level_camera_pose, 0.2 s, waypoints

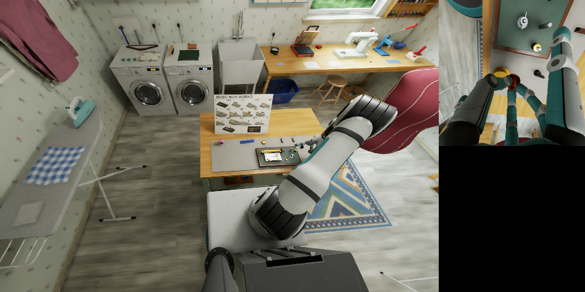R 621 827 494, 1 100 0, 63 -1 77, 11, tips 0 -12 146, 100 -33 140, 9 12 146, -9 11 146, -95 -31 142. Base. Camera 941, 1 84 54, 100 -1 0
R655707374501600500563499577011t500500500i500500500m500500500r500500500l500500500 B500500500

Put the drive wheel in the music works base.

R630705379500600500554500584000t500507496m496495496r504495497l506502503
